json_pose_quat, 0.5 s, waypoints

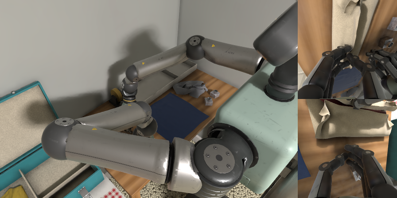R 563 109 36, -21 33 -92, 1 94 34, 0, tips 0 -6 144, 23 2 146, 0 8 147, -23 2 146. L 445 134 57, 35 -12 -93, 94 4 35, 0, tips 0 7 146, 23 1 145, 0 -10 148, -23 0 145. Base. Camera -5 495 886, 53 -50 -69, -70 -71 -3
{"right": {"position": [0.563, 0.109, 0.036], "rotation": [0.105, 0.013, -0.980, -0.171], "gripper": 0.000, "thumb": [0.000, -0.006, 0.144], "index": [0.023, 0.002, 0.146], "middle": [0.000, 0.008, 0.147], "ring": [-0.023, 0.002, 0.146]}, "left": {"position": [0.445, 0.134, 0.057], "rotation": [0.171, 0.688, 0.701, 0.081], "gripper": 0.000, "thumb": [0.000, 0.007, 0.146], "index": [0.023, 0.001, 0.145], "middle": [0.000, -0.010, 0.148], "ring": [-0.023, 0.000, 0.145]}, "base": [0.000, 0.000, 0.000]}

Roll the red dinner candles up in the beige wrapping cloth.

{"right": {"position": [0.559, 0.118, 0.025], "rotation": [0.104, 0.013, -0.980, -0.171], "thumb": [0.000, -0.005, 0.144], "middle": [0.000, 0.005, 0.146], "ring": [-0.023, 0.001, 0.146]}, "left": {"position": [0.445, 0.135, 0.060], "rotation": [0.213, 0.678, 0.697, 0.096], "thumb": [0.000, -0.002, 0.142], "middle": [0.000, 0.001, 0.144]}}
